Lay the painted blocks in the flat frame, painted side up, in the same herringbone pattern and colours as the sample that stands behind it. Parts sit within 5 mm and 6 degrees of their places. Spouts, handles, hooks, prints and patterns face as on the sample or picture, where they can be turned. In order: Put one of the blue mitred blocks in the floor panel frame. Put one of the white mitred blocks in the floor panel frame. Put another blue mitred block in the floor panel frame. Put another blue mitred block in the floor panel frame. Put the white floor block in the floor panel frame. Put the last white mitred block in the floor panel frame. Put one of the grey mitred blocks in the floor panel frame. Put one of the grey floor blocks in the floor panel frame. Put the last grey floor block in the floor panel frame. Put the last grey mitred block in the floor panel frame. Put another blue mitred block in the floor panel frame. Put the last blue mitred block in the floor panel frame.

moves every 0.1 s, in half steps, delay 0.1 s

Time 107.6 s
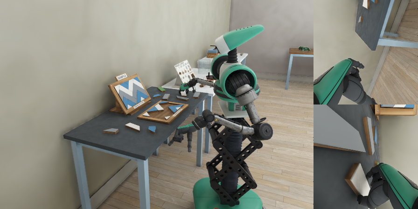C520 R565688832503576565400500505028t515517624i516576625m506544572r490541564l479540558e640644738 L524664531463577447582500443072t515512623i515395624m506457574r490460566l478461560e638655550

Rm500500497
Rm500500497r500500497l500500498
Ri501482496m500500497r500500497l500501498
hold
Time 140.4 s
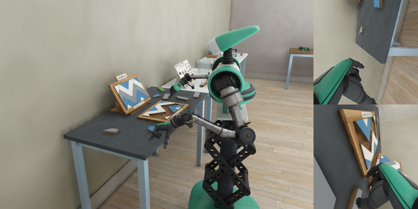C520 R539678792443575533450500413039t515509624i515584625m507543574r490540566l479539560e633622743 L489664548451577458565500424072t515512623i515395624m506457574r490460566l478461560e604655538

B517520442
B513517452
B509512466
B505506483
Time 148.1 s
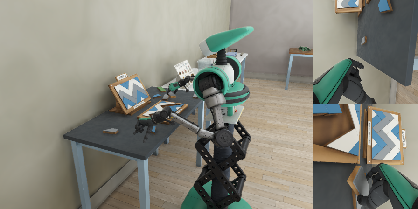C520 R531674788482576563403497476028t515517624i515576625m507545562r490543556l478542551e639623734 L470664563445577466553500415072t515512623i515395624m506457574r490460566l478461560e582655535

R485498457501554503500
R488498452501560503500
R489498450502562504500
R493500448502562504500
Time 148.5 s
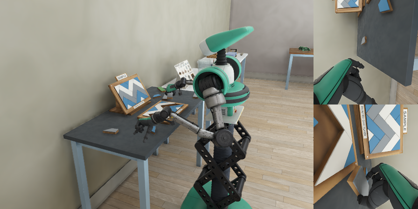C520 R528674777508575565402493520028t515517624i515576625m507545562r490543556l478542551e628643722 L470664563445577466553500415072t515512623i515395624m506457574r490460566l478461560e582655535

R497500448501560503500
R499500444502560501500
R502500444503560499500
R506500441503560499500
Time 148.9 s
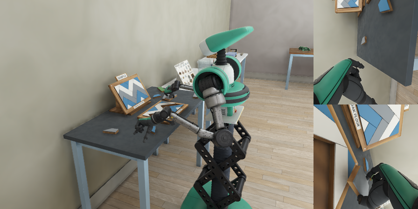C520 R528674765534575556421490561028t515517624i515576625m507545562r490543556l478542551e613652712 L470664563445577466553500415072t515512623i515395624m506457574r490460566l478461560e582655535

R507500439504560500500
R508504442503558499500
R509510448503554499500
R509514457501542498500e452502459
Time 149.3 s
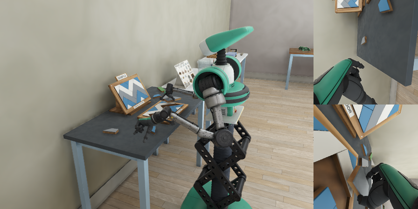C520 R531674752554575539455487588028t515517624i515576625m507545562r490543556l478542551e598654703 L470664563445577466553500415072t515512623i515395624m506457574r490460566l478461560e582655535

R507512472501526498500e468504463
R503508486501514498500e483502477
R503506495
hold
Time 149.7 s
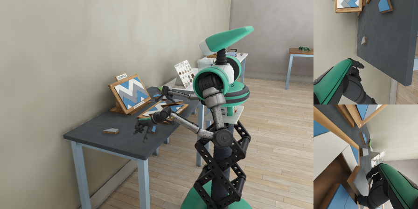C520 R532676747560574529471486595028t515517624i515576625m507545562r490543556l478542551e594654697 L470664563445577466553500415072t515512623i515395624m506457574r490460566l478461560e582655535

hold
hold
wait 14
R500506500499500502500
R502514501
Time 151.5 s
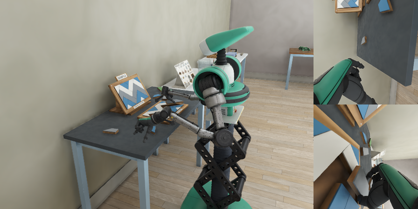C520 R532676747560574529471486595028t515517624i515576625m507545562r490543556l478542551e594654697 L470664563445577466553500415072t515512623i515395624m506457574r490460566l478461560e582655535

R503516499
R503514499
R500508496
R499502493
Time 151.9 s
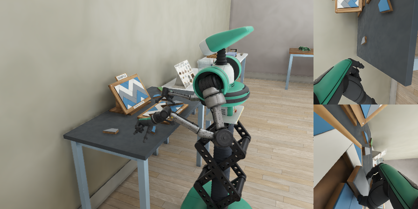C520 R533680747560574529471486595028t515517624i515576625m507545562r490543556l478542551e595655697 L470664563445577466553500415072t515512623i515395624m506457574r490460566l478461560e582655535

R499500497496500500500
R499502502489500499500
R500504504484500496500
R499504506481500494500
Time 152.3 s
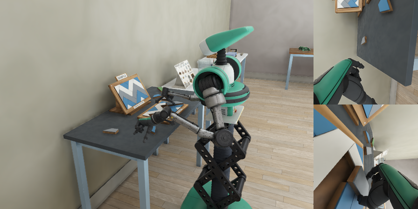C520 R533680746561575526471490595028t515517624i515576625m507545562r490543556l478542551e594655696 L470664563445577466553500415072t515512623i515395624m506457574r490460566l478461560e582655535

R500502504484500500500
R501500503492500507500
hold
hold
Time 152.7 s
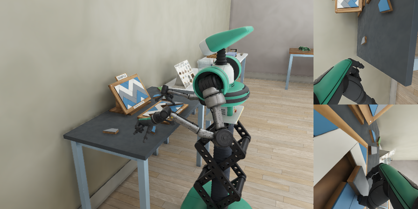C520 R533681747561577518471501596028t515517624i515576625m507545562r490543556l478542551e593654697 L470664563445577466553500415072t515512623i515395624m506457574r490460566l478461560e582655535

hold
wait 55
R500500500t500517497i502483497
R500502500t500508499i501492499
Rt500499500i500501500
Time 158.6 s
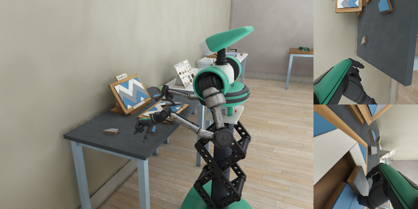C520 R533681747560578518471500596028t515517624i515576625m507545562r490543556l478542551e593654697 L470664563445577466553500415072t515512623i515395624m506457574r490460566l478461560e582655535

hold
R500496500t500499500i500501500
R500492500t500498500i500502500
R500484500t500494500i500506500m500499504r500499504l500498502
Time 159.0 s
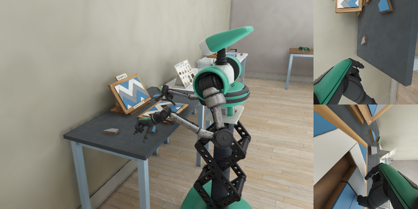C520 R533681747560578518471500596031t515515624i515577625m507545562r490543556l478542551e593654697 L470664563445577466553500415072t515512623i515395624m506457574r490460566l478461560e582655535

R501476503t500495500m500498507l500499503
R509472517500494500500m500499508r500497504l501498506
R518474533500488500500m500500506r500499505
R534484558500480500500m500500505r500499505l500500503
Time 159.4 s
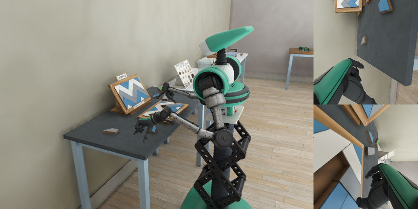C520 R534675750559578521467500594038t515510624i515583625m507543571r490540561l479539557e595654700 L470664563445577466553500415072t515512623i515395624m506457574r490460566l478461560e582655535

R547494579499474502500r500500504l500500502
R559500591499468502500l500500502
R566500595500466500500
R570498595502466501500r500500501
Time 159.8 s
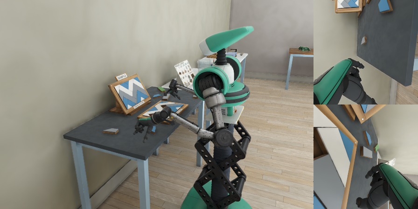C520 R546675770553578533446501584038t515510624i515583625m507543574r490540565l478539559e612654707 L470664563445577466553500415072t515512623i515395624m506457574r490460566l478461560e582655535

R573498594502464501500
R575500591500464500500e603474533
R580500587500464500500
R583500584499464502500
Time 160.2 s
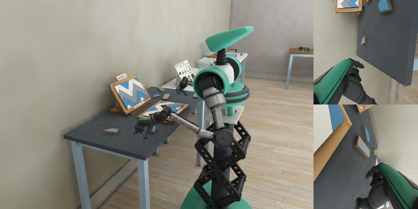C520 R562675790542578546426501567038t515510624i515583625m507543574r490540566l478539559e634649714 L470664563445577466553500415072t515512623i515395624m506457574r490460566l478461560e582655535

R586500583499464502500
R588510580500466500500
R589520574502466501500
R586524567501468503500
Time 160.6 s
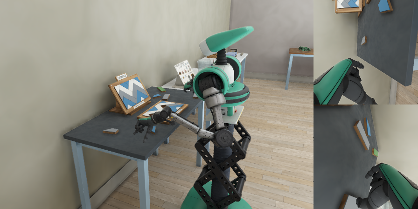C520 R579677806531579554412502548038t515510624i515583625m507543574r490540566l478539559e648642716 L470664563445577466553500415072t515512623i515395624m506457574r490460566l478461560e582655535

R578524558499472502500
R557518541500480500500
R534512526502488501500
R515506511
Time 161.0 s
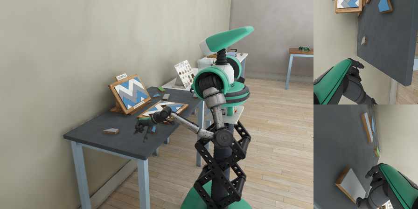C520 R593681818520579558405501531038t515510624i515583625m507543574r490540566l478539559e659632719 L470664563445577466553500415072t515512623i515395624m506457574r490460566l478461560e582655535

hold
R499500497498500499500
hold
R500500500
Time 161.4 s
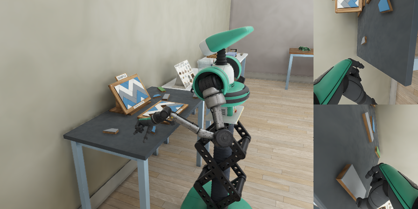C520 R595682818519579558405501530038t515510624i515583625m507543574r490540566l478539559e659631719 L470664563445577466553500415072t515512623i515395624m506457574r490460566l478461560e582655535

hold
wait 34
R502516501
R503532502t500503500i500497500
R503528499t500508500i500491500
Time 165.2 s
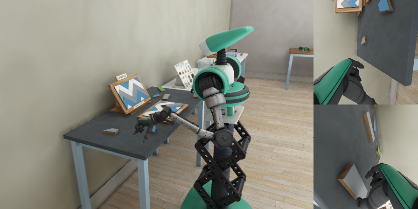C520 R595685818519579558405501530037t515510624i515582625m507543574r490540566l478539559e659631719 L470664563445577466553500415072t515512623i515395624m506457574r490460566l478461560e582655535

R500516500t500512500i500488500
R500506500t500511500i500495500
Rt501501500i501497500
Rt501507499i502489499m500500498r500500498l501500498
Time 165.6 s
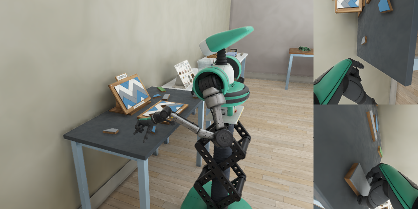C520 R595687818519579558405501530029t514517625i514577625m507543574r490540566l478539559e658632719 L470664563445577466553500415072t515512623i515395624m506457574r490460566l478461560e582655535

Rt502514497i503481496m500500497r500500497
Rt501518497i502481496m500500497r500500497l501500497
Rt502520496i502480495m500500497r500500497
Ri502481496m500500497r500500497l500500498
Rm500500497r500500497l500500498
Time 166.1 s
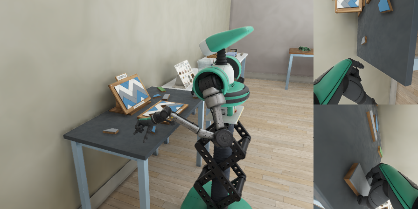C520 R595688818519579558405501530028t515516624i515575625m507543569r490540562l479540556e658632719 L470664563445577466553500415072t515512623i515395624m506457574r490460566l478461560e582655535

Rm500500497r500500497l500500498
hold
Rm500500497r500501497l500501498
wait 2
R500488500i502480496m500501498r499501499l500501498
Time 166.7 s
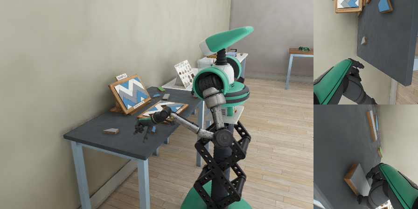C520 R595688818519579558404501530028t515517624i515575625m507543565r490541558l479540553e658632719 L470664563445577466553500415072t515512623i515395624m506457574r490460566l478461560e582655535

R500474500
R496458495502498501500
R490450485502492501500m500501500r500502499
R473448466502480501500
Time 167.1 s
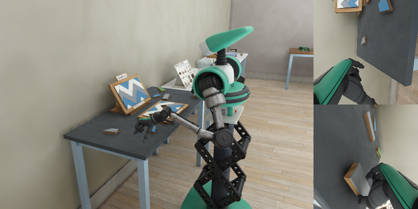C520 R594681817518579559404500528028t516517624i514575625m507544563r490542557l478541551e661630718 L470664563445577466553500415072t515512623i515395624m506457574r490460566l478461560e582655535

R457456446499470502500
R440474427499464502500
R429492414501460503500
R424500406500462504500
